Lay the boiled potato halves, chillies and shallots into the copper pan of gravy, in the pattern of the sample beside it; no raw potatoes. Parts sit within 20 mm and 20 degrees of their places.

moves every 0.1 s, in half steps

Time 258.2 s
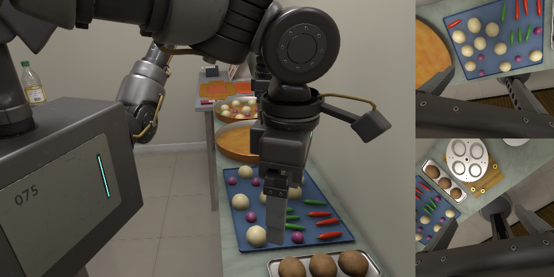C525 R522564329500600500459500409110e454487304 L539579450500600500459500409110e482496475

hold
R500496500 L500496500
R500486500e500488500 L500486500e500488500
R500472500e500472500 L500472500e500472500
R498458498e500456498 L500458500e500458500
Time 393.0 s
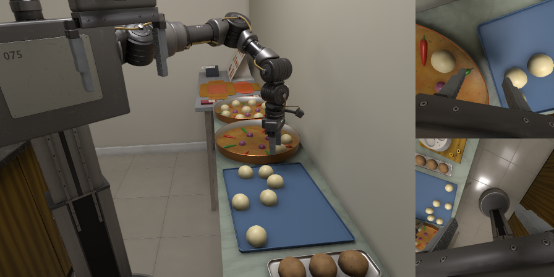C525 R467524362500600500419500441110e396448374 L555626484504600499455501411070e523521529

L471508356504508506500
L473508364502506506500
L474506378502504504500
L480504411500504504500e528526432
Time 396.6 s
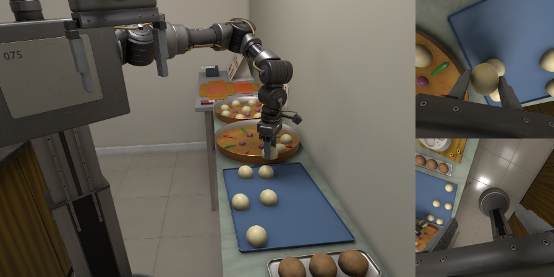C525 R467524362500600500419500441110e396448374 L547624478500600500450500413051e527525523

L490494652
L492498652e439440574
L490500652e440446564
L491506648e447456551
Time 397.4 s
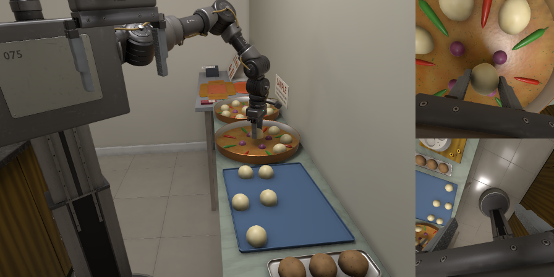C525 R467524362500600500419500441110e396448374 L545631531500600500450500413051e510510542

L497558540
L497546516
L498528502
L498518500500500498514
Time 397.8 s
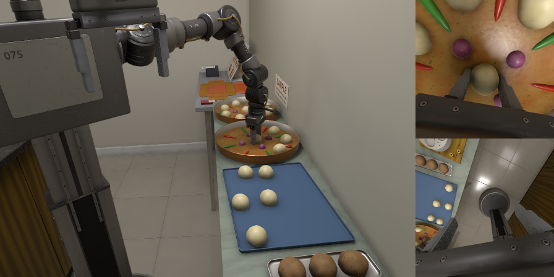C525 R467524362500600500419500441110e396448374 L544639534500600500450500413051e513515539

hold
hold
hold
hold
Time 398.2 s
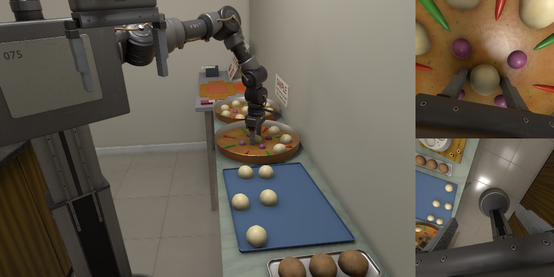C525 R467524362500600500419500441110e396448374 L544641535500600500450500413065e514515539

L500500498
hold
hold
L500484500
L500466496
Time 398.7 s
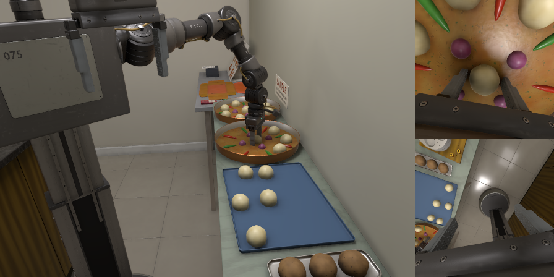C525 R467524362500600500419500441110e396448374 L544640534500600500450500413065e513515539

L499442478
L497428450500500500506
L496432410
L498448376
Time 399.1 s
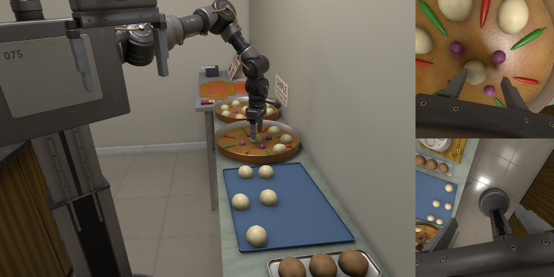C525 R467524362500600500419500441110e396448374 L544628526501600500450500413071e509509542

L499472352
L500490344
L498506346500500502500
L498512348
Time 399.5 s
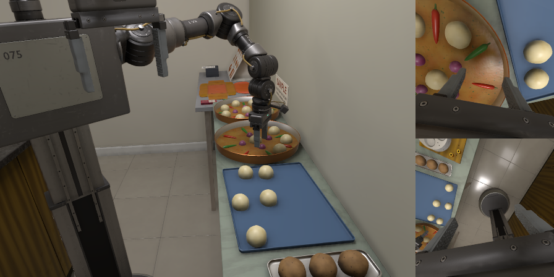C525 R467524361500600500419500441110e396448374 L544624501501600500450500413071e517515536

L497514356
L496512370
L496510402
L498506436
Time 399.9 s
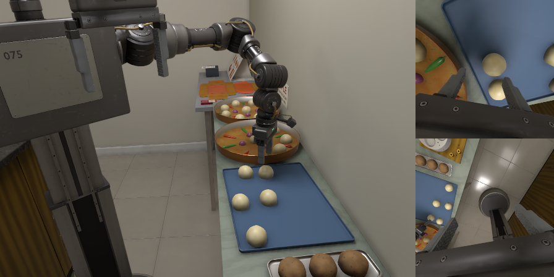C525 R467524362500600500419500441110e396448374 L543627473500600500450500413071e527526522

L500502470
hold
hold
hold
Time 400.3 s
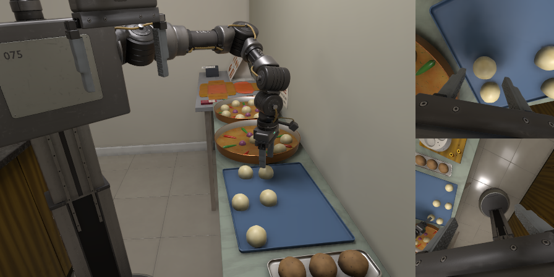C525 R467524362500600500419500441110e396448374 L543628469500600500450500413071e528528520

hold
L500510500
L500524500
L500542500
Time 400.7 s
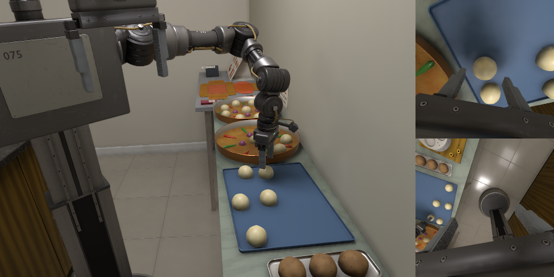C525 R467524361500600500419500441110e396448374 L543629469500600500450500413071e528529519

L500552500
L500548500
L500538500500500500497
L498526500
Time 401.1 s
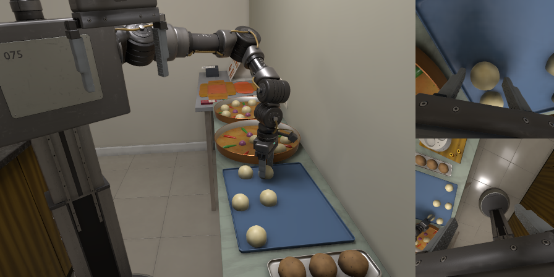C525 R467524362500600500419500441110e396448374 L544638469500600500450500413071e529533516

L498516500
L498506500500502500497
L500502500
L500500500500500500497
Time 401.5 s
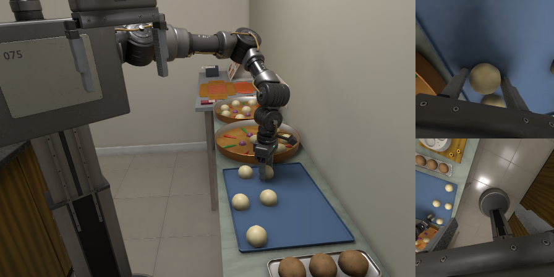C525 R467524362500600500419500441110e396448374 L543641469500600500450500414065e530534516

hold
L500498500500500500497
hold
L500498500500500500497
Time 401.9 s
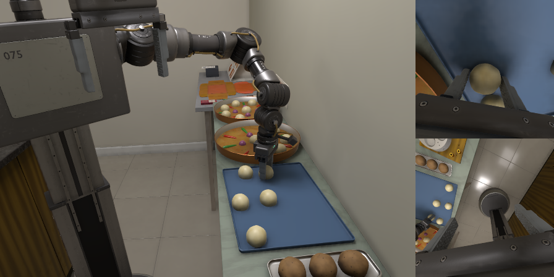C525 R467524362500600500419500441110e396448374 L543641469500600500450500414059e530534516

hold
L500500500500500500497
hold
L500498500
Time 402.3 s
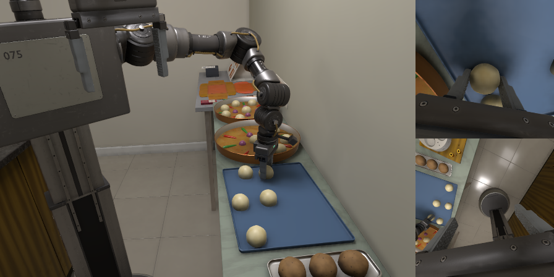C525 R467524362500600500419500441110e396448374 L544640469499600500450500414053e530534516

L500488500500500500497
L500470502
L497442514
L496422534
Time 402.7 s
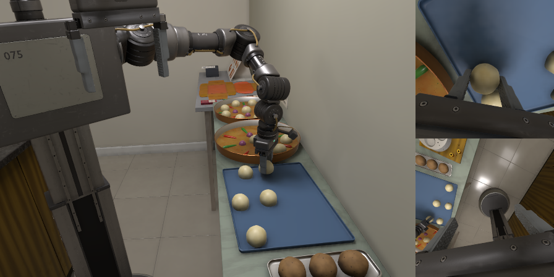C525 R467524361500600500419500441110e396448374 L544633471500600500450500414051e529531518

L494422564
L491440586
Re498500500 L490466592e456450565
L493492586
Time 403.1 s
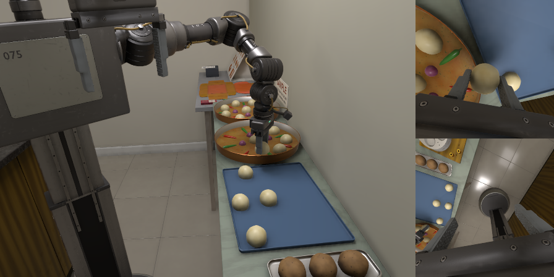C525 R467524362500600500419500441110e396448374 L542624484500600500450500414051e522520530

L495522586500498500500
L494546590
L495562572
L497564544
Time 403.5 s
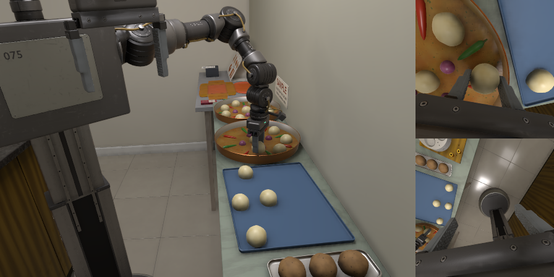C525 R467524362500600500419500441110e396448374 L541632501500600500450500413051e518517535

L497554516
L498540504
L498524498
L500516500500500498515
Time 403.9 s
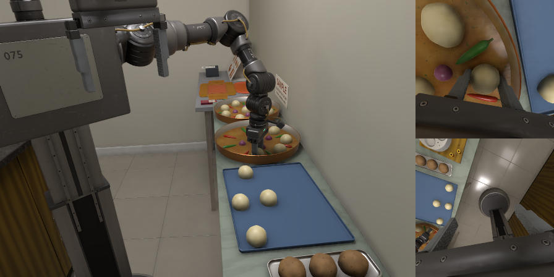C525 R467524362500600500419500441110e396448374 L541640502500600500450500413051e520520532

hold
hold
hold
hold
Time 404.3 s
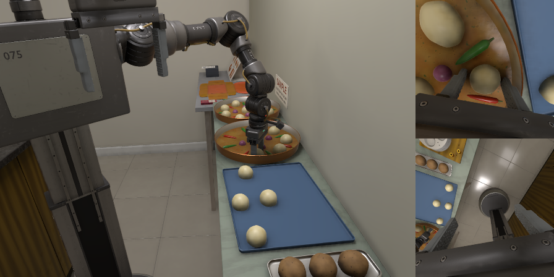C525 R467524362500600500419500441110e396448374 L541640502500600500450500413066e520520532

L500500498
hold
hold
hold
L500484500
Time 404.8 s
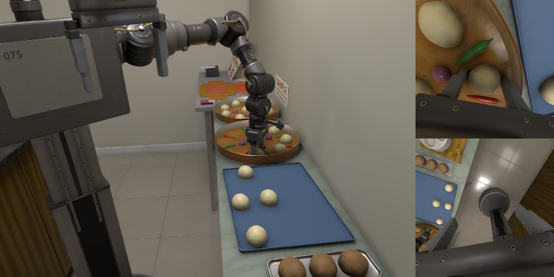C525 R467524362500600500419500441110e396448374 L541641502500600500450500413066e520520532

L500468500
L498446496
L495436488500502500503
L491436457500504500500
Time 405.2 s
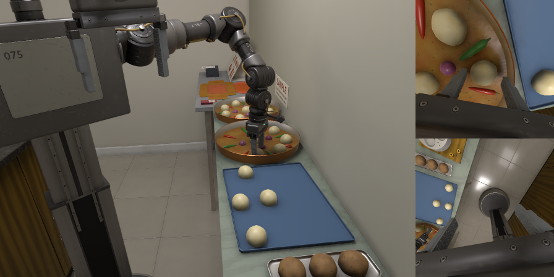C525 R467524362500600500419500441110e396448374 L541634502500600500450500413066e517516535

L487450421500508500500
L481466385500512502500
L479480364502516502500
L477492354502520500500
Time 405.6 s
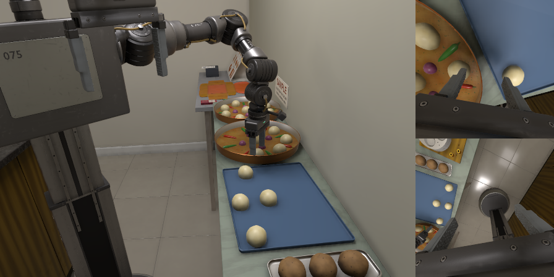C525 R467524362500600500419500441110e396448374 L538624483500600500444500417069e522520530

L477500350500522500500
L475504352500524500500
L473504354500524500500e552562375
L473506352500524500500e547550365
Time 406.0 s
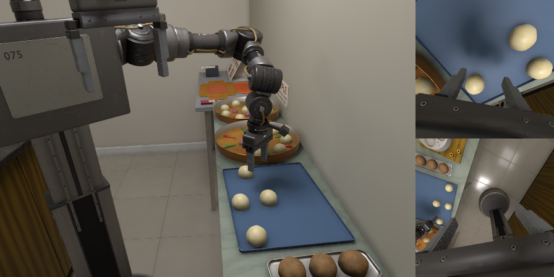C525 R467524362500600500419500441110e396448374 L533625455500600500432500427069e532533510

L475506350500524500500e541528354
L473508350500524502500e534508346
L475506352500524500500e524488339
L475506354500522500500e514474343
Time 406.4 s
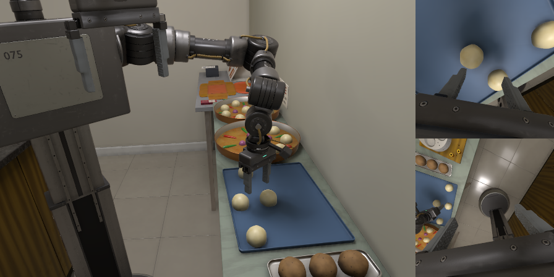C525 R467524362500600500419500441110e396447374 L528626426500600500421500438069e539536481

L475506356500520500500e500480342
L476504366500518500500
L480504380498514500500
L486502411498508500500
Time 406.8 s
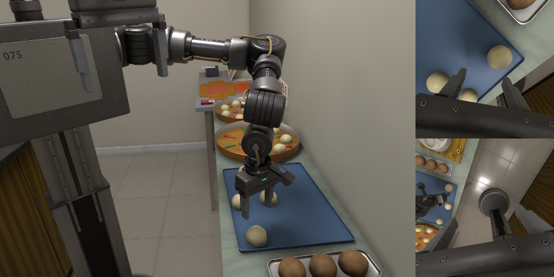C525 R467524361500600500419500441110e396448374 L524627400500600500415500448069e538534454

L490502443500504500500
L496500472
hold
hold
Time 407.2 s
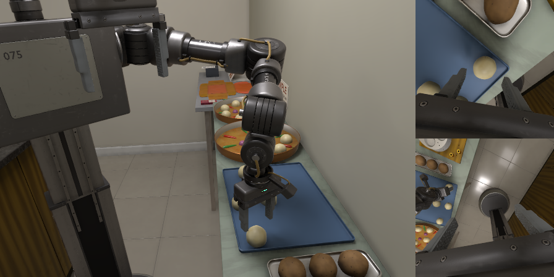C525 R467524362500600500419500441110e396448374 L523627393500600501414500450069e536535446

hold
hold
hold
L498510502498502500500
L500524502
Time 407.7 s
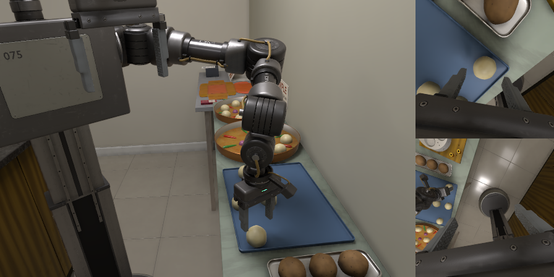C525 R467524361500600500419500441110e396448374 L523628393500600500413500450069e536535446

L500542502
L502552500
L500552500
L500542500500500498497
